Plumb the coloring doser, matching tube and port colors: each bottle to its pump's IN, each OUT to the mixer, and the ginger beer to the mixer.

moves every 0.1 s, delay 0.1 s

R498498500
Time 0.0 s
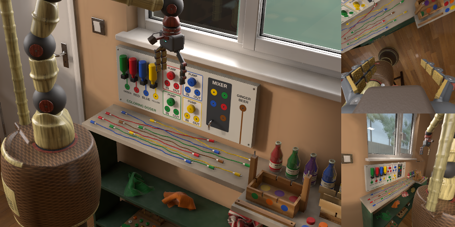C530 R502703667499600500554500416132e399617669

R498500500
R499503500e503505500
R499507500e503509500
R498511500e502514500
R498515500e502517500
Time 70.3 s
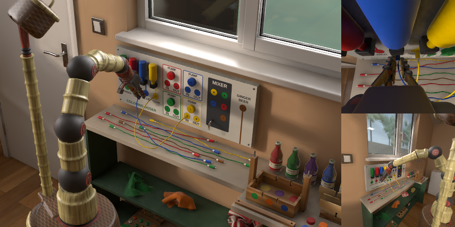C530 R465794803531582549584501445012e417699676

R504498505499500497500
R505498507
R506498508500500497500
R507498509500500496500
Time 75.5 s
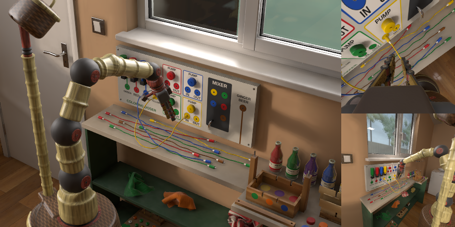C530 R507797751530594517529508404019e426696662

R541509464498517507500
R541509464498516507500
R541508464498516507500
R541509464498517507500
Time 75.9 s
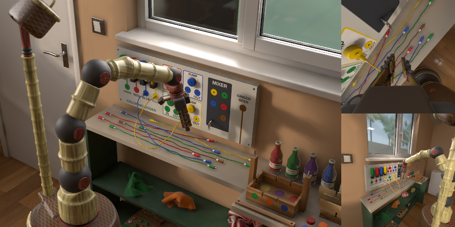C530 R525802736522597508504507400019e437699665

R540509464498517507500
R540509465498516507500
R539510466498516507500
R535515469499516507500
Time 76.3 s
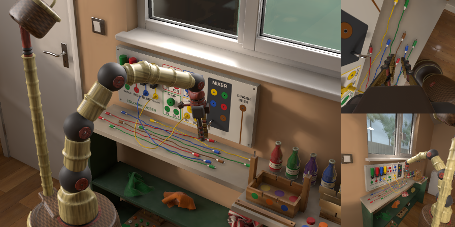C530 R543806721512599501478504402019e452705668

R526522476500516506500
R516527485500514505500
R506526493501511504500
R501521498501508502500
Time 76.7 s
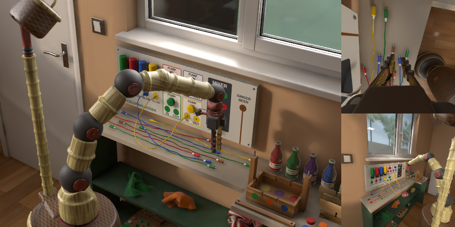C530 R553817712501600499457500410019e464711669

R499510499501504501500
hold
hold
hold
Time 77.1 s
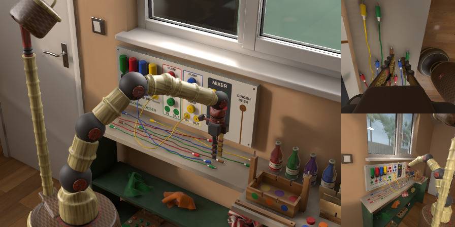C530 R553821712500600501452500412019e465712669

hold
hold
R499499500
hold
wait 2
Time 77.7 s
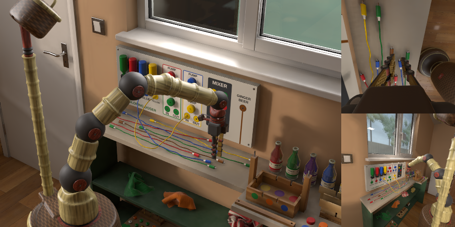C530 R553821712500600501452500412019e465713669

R492501502500498500500
R483505505500497500500
R477508507499496499500
R476509507499495499500
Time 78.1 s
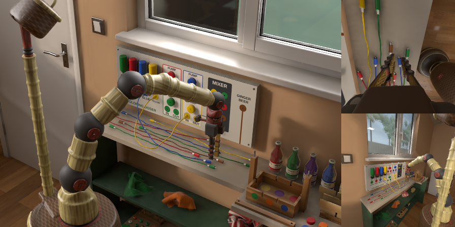C530 R547824714500600500456500410019e462711669

R482511506500496500500
R489512503500498500500
R495513501500499500500
R498511500
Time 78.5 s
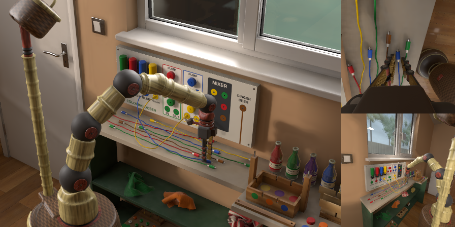C530 R542829716501600499460500409019e460711671

R499506499
R499501499
R499501499500500500490
R499501499500500500490
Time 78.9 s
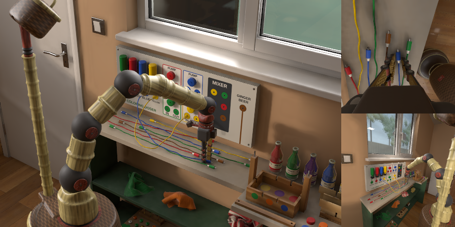C530 R542831716501600499460500408019e461712671

R499501499500500500490
hold
R499500499500500500495
hold
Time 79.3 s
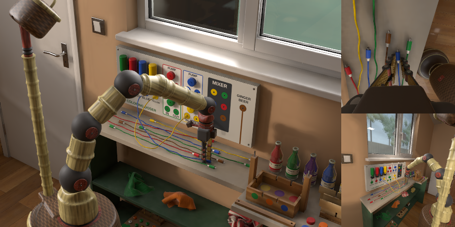C530 R542831716501600499460500408013e461712671

hold
hold
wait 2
R499489499
R497477499500499500500
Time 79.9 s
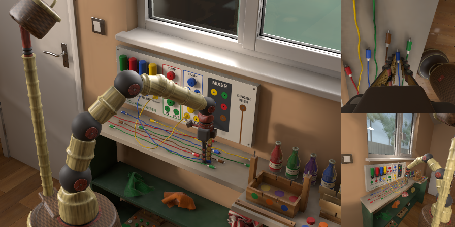C530 R541831716501600499460500408013e460711671

R492464500501495499500
R486458501500491498500
R479458503500487496500
R474462505500484496500
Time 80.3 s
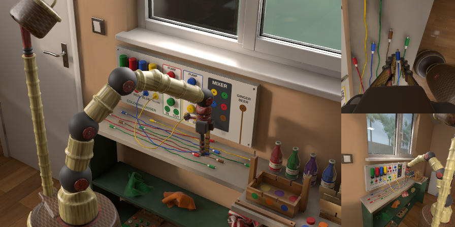C530 R537816717503600500469501405013e450704667

R471465506500482496500
R472466505500482496500
R472466505500482495500
R472466505500483495500
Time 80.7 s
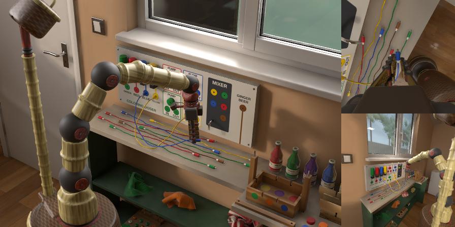C530 R525802720510599502495502400013e435697660

R472466505500483496500
R472467505500482496500
R472467505500482496500
R472467505500482496500
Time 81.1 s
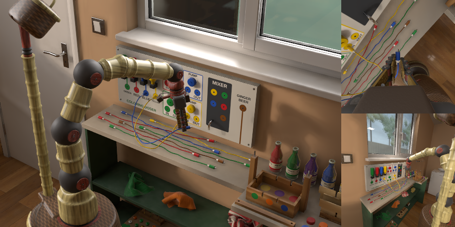C530 R513788722517598506522502402013e422693653

R476468508501483496500
R480473512501483496500
R487479518501482496500
R494484524502482497500
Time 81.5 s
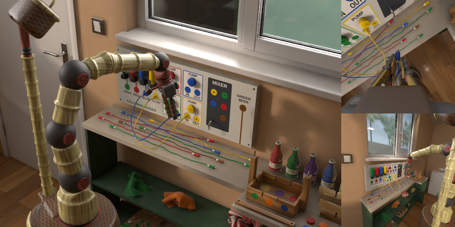C530 R503776727522597511546500411013e414691647

R502489531503482497500
R507494536503482497500
R511496539503482496500
R512498540504483496500
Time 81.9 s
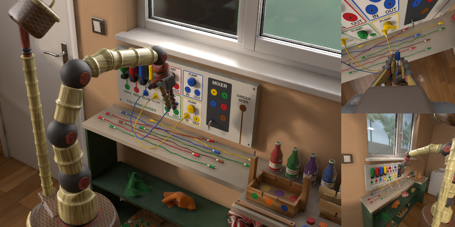C530 R505772742522595520569500427013e419692653

R513500539504486497500
R515503536503489498500
R514505528502493498500
R511506518
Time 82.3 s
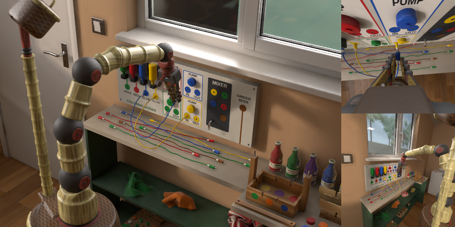C530 R511773759521594528582499442013e428695663

R506502507
R502499500501500500500
R500498498
hold
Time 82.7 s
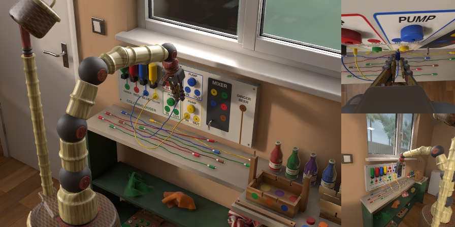C530 R513775762521593529582499443013e429695665

hold
hold
hold
R500498497
hold
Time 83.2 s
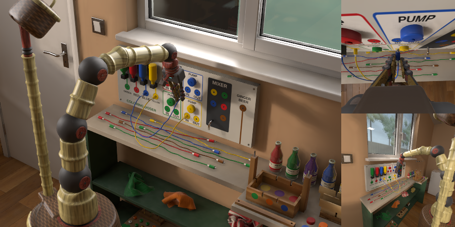C530 R513775762521593529582499443013e429695665

hold
hold
R503498504
R506498508
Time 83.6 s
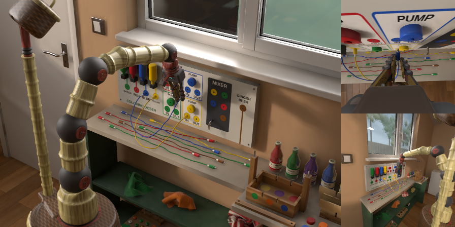C530 R514775763521593529582499443013e430696665

R506497510
R506495508501500500500
R504494505
R503494504
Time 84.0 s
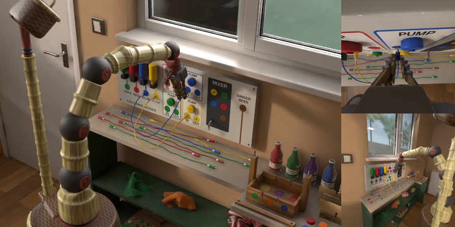C530 R516774767521593529582500443013e432697669

R503496503
R504496503
R503494502503500498500
R500492500505500497500
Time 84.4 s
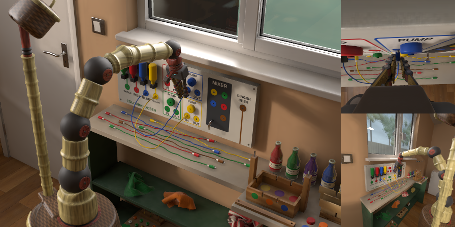C530 R517774768521593530582500443013e433697669

R499488499506500496500
R499487499507500495500
R500488500507500495500
R500491501506500496500
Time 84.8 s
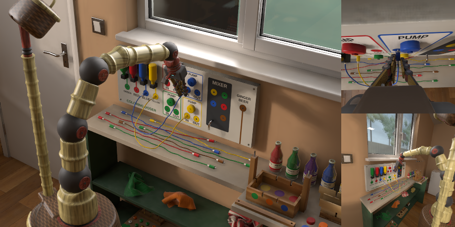C530 R517771767526589537582500443013e429695665

R501496501
R501499501
R501500501
hold
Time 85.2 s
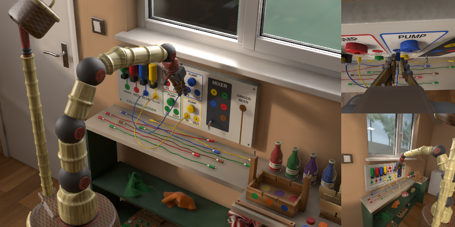C530 R517771767527588539582500443013e428695664

hold
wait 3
R501496500
R501494500
R500493500
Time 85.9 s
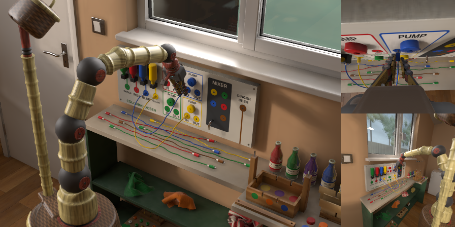C530 R517771767527588539582500443013e428695664

R500493501
R501495501
R501498501
R501500501
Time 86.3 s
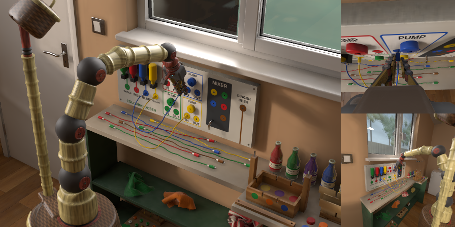C530 R517770767527588539582500443013e428695664

hold
R501500501
hold
R501499501
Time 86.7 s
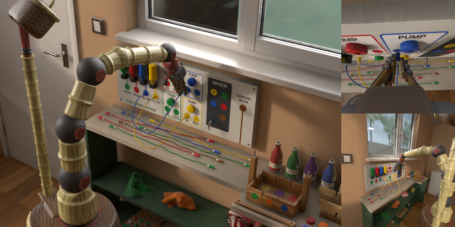C530 R517770768527588540582500443013e428695664

hold
R501499501501500499493
R501499501501500499493
R501498501501500500493
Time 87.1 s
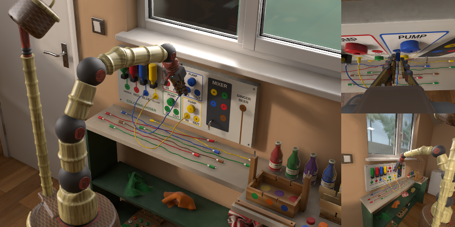C530 R517771768528587540582500443013e428695663

hold
hold
hold
R501498501500500499500
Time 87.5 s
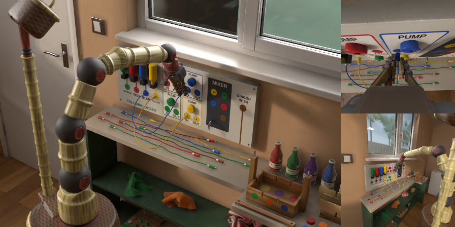C530 R517771768527588540582500443012e428695664

R501497500498499500500
R502497500496498502500
R503497501498498503500
R503498502501499502500
